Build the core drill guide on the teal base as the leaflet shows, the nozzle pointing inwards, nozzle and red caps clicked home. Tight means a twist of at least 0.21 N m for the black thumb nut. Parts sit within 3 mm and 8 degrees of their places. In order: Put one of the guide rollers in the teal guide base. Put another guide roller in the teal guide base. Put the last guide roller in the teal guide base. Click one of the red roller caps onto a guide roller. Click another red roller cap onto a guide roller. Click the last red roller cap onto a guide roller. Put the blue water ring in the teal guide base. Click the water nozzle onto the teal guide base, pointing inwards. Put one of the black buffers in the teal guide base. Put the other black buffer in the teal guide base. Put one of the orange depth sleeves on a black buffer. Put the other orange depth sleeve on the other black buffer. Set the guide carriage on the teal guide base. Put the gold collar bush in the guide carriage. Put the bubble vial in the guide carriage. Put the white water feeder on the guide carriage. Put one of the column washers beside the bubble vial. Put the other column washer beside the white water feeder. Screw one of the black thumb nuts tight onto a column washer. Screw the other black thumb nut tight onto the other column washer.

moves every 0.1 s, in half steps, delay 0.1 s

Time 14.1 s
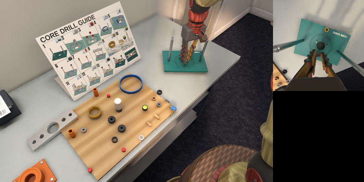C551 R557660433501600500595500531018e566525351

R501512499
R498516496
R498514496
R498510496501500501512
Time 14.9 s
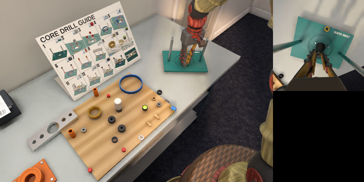C551 R557664433500600500595500531027e566526352

hold
hold
hold
R498474496500498500500
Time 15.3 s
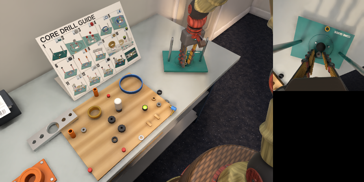C551 R557664433500600500595500531031e566526352

R491452492500500500507
R467438474500506500500
R440444449500514500500
R420454436500522500500
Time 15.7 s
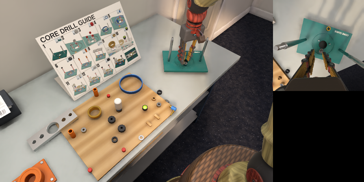C551 R549653427500600501597500526034e563520345

R414462430500528500500
R412472430500532500500
R412478428499532501500
R410482426499532501500
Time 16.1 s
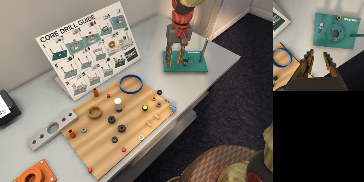C551 R531648413501600501600499504038e557514333

R410482426499532501500
R409484428499530501500
R409486428499530501500
R409488428499528501500
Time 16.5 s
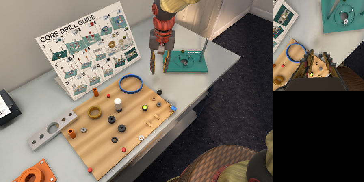C551 R514646400501600501599499485038e551511324

R409490428499528501500
R409492428499528501500
R409494428499528501500
R409494428497528503500
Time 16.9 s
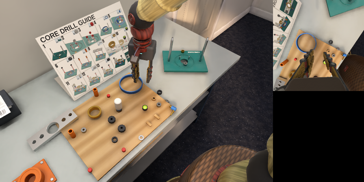C551 R495644385502600501594499465038e545510317

R409496428497528503500
R409498428500528503500
R409500428500528503500
R409502428499528501500
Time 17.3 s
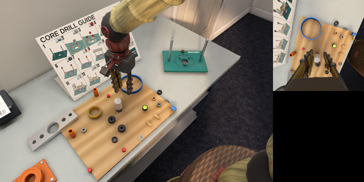C551 R474644368501600501584500445038e538510312

R410504429499530501500
R410508429499530501500
R409510431499530504500
R412516430497526503500
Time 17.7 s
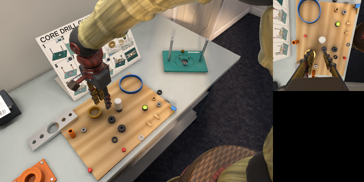C551 R457646355501600501572500431038e528513309

R415522433499520501500
R425534443499508501500
R442544454500496503500
R470546474
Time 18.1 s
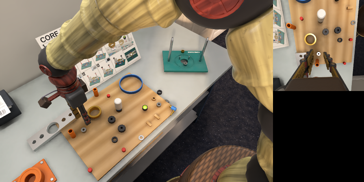C551 R442653343501600500567499426038e517518307

R490538490
R501520501
Re482502513
hold
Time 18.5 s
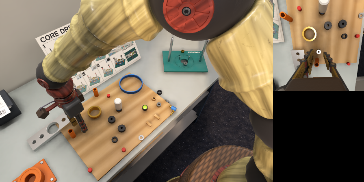C551 R440659342500600500568500427038e514521307

hold
R503510500499498501500
R504522498
R506528500499500501500
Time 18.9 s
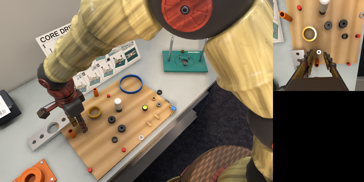C551 R441662342500600500569500427038e513521308

R504526498
R504522498
R503516500
R503506500
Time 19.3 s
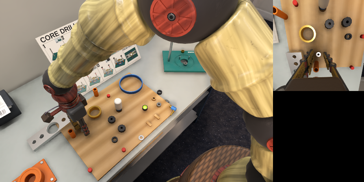C551 R441667342500600499568500427038e511524309

R503500500
hold
R503496500500500500473
hold
hold
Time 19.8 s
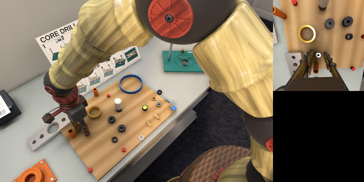C551 R441667342500600499568500427038e511524309

hold
hold
hold
hold
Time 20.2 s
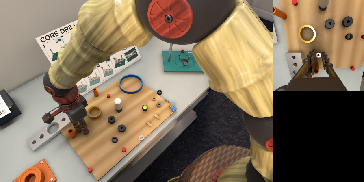C551 R441667342500600499568500427019e511524309

hold
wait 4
R504496501
hold
hold
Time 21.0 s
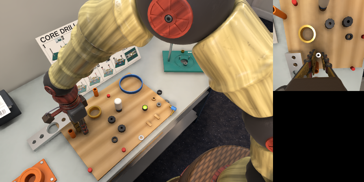C551 R441667342500600499568500427019e511524309

hold
R504476501
R509454505
R528432523
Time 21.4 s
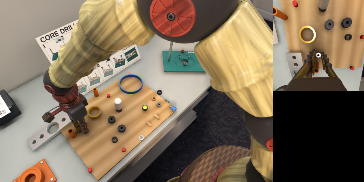C551 R442661343500600500568500427019e513522309

R549428541500502500500
R565428556500500500500
R573436563499498499500
R576444566499496499500
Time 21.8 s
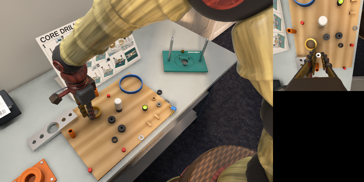C551 R453649353499600499569500427019e525514309

R577448567
R578450568501498499500
R579450571501496499500
R580454570
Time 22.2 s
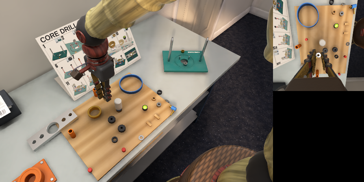C551 R470638369498600499571500429019e537510311

R581458571
R581460571
R583460573
R583462573501498499500
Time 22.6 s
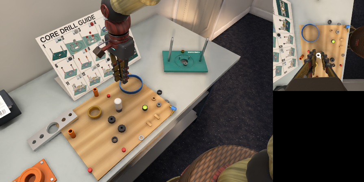C551 R484631382499600499571500429019e545508313

R583464573
R584466574
R584468574
R583472575501498499500
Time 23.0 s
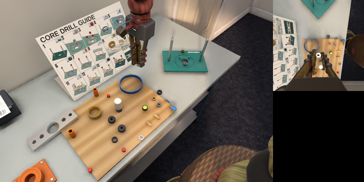C551 R503624399498600499571500430019e551507317

R584474574
R584476574
R584478574500498497500
R583484575500496497500
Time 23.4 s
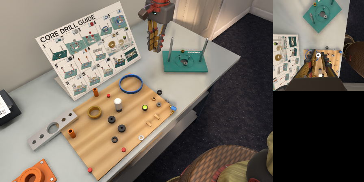C551 R520619415499600498572500431019e556509323

R583488575501496499500
R584494574501496499500
R584498574501496499500
R583510573501494499500
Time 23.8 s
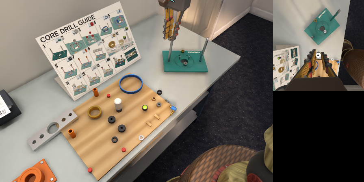C551 R538619431499600498575499433019e560513333

R580524570
R571546562
R557562551
R536570531
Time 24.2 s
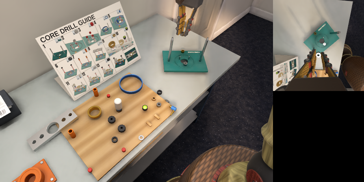C551 R550628442499600498575499434019e564520345

R517568514504502498500
R503562500
R498556496
R497552497
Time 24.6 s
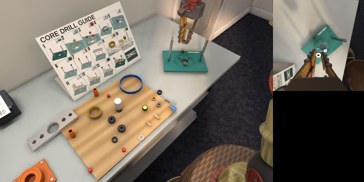C551 R553642444500600499575500434019e565524350

R499552499
R498554496
R500550497
R500544497
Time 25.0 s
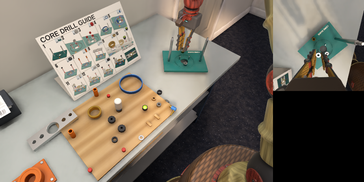C551 R553653445500600499575500434019e564529355

R500534497
R500518497500500500500
R500502497
hold
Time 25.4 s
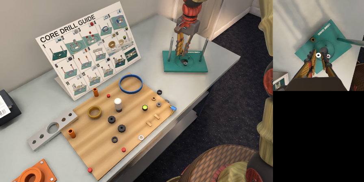C551 R553658445500600499575500434019e564531357

hold
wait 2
R497496497
R496496496
Re496494510
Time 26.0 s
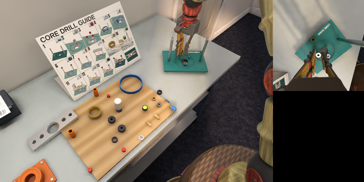C551 R552658444500600499575500434019e564531356

hold
hold
R501498496
R500502497
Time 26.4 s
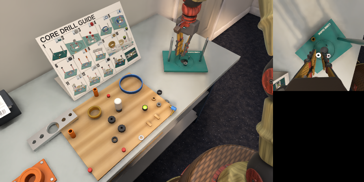C551 R552658444500600499575500434019e564530357

R498510496
R497516497
R497520497
R499518499501500499500
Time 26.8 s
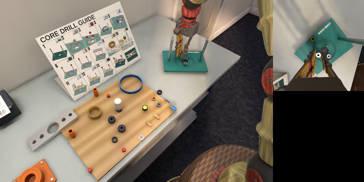C551 R552661444500600499575500434019e563532358

R500516497
R500510497500500500512
hold
hold
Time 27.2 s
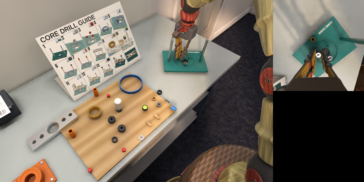C551 R552665444500600499575499434019e563533359

hold
hold
hold
hold
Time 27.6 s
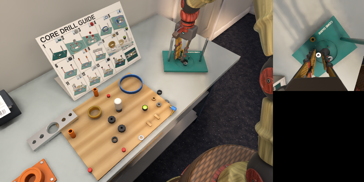C551 R552665444500600499575499434030e563533359

hold
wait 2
R500474497
R500450497
R500418497
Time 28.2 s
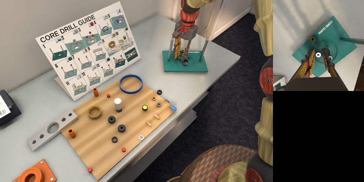C551 R552661444500600499575499434031e563531357

R501400496
R501386499
R500384497500500500507
R494388489499498499500
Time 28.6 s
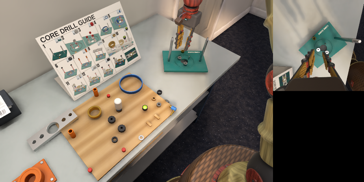C551 R552640444500600500575500434031e564523350

R486398474499492499500
R474424443500482500500
R462452415500474500500
R454478397500470500500
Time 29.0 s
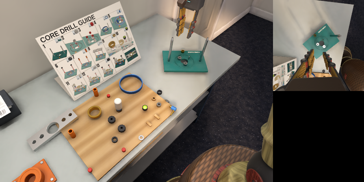C551 R548625437500600500580500440038e564514337

R452492394500468500500
R452506394497466500500
R452512397497464500500
R453518398497464500500
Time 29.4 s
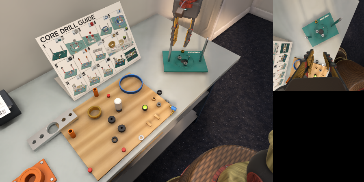C551 R537624413501600500593499464038e562507321

R454522397499464501500
R456530398499462501500
R456536401499462501500
R456544407499462501500
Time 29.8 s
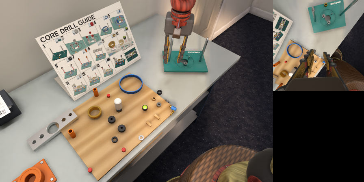C551 R529630395501600500599499486038e561504309

R459554409499462501500
R464566416499462501500
R468574429499464501500
R477580448499474501500
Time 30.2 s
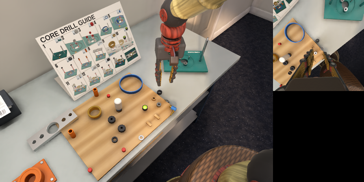C551 R521642377501600501599499513038e558505306

R486578468499486501500
R495564485
R500542497
R503520500
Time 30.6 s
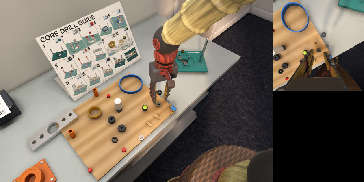C551 R518657371501600500597499522038e553508312

hold
hold
hold
hold
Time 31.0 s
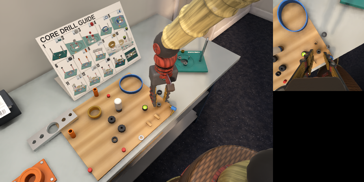C551 R518659371500600500597500522038e553509313

hold
R501498501
hold
hold
hold
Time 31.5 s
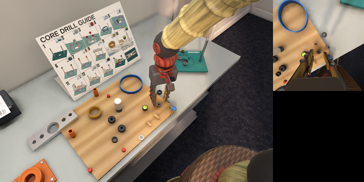C551 R518659371500600500597500522038e553509313

R503510500
R504520501
R504526501
R501524501
R501520499
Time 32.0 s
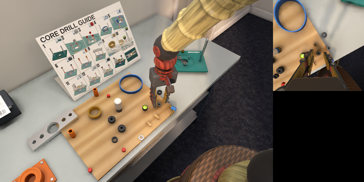C551 R518664372500600500597500522038e551511317

R501516499
R501508499
hold
hold
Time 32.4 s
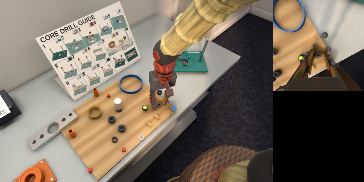C551 R518666372500600500597500522038e550512318

R501496499500498500473
hold
R501498499
hold
hold
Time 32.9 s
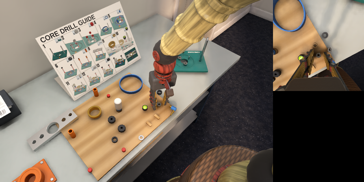C551 R518666372500600500597500523033e550512318

hold
hold
hold
hold
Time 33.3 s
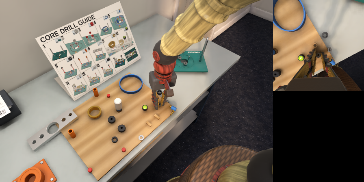C551 R518667372500600500597500523019e550512318

hold
R503474500
R506452505
R521432528
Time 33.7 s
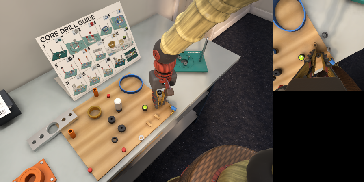C551 R519661372500600500597500523019e552510315

R537432554500498500500
R550440578500494500500
R558452590500492500500
R562462594501492499500
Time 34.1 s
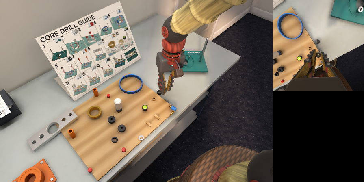C551 R527650386499600500596501526019e558508316

R562470594501492499500
R564476596501490499500
R564480596501490499500
R565484597501488499500
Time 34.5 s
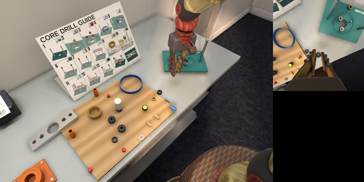C551 R540645406499600499595501533019e562511326

R564488596501488499500
R562496597501486499500
R562500597503486497500
R564508596503484497500
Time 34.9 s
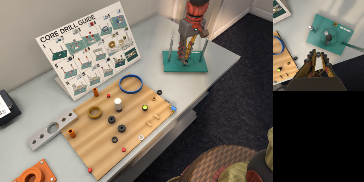C551 R555645429500600499590501543019e565517339

R559518592503484500500
R549536576503490500500
R537548557
R519550529
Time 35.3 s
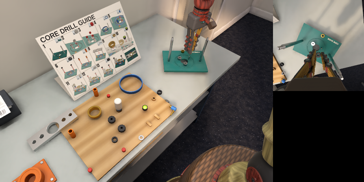C551 R563652443499600499588501548019e569527353

R506538508
R498520496
R498504496
hold
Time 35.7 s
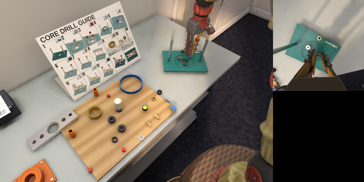C551 R564658444500600500588500548019e569530355

hold
hold
hold
R498494496
hold
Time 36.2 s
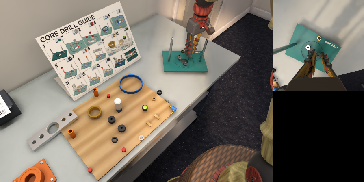C551 R564658444500600500588500548019e569530355

hold
hold
R498504496
R497510497
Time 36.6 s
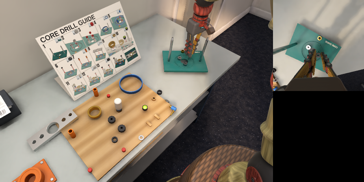C551 R564659444500600500588500548019e569530356

R498516496
R500514497
R500516497
R498516496
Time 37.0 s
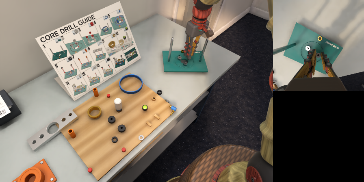C551 R564662444500600500588500548019e569532357

R500514497
R500510497500500500512
hold
hold
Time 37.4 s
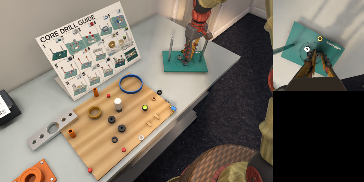C551 R564665444500600499588500548019e569533358

hold
hold
hold
hold
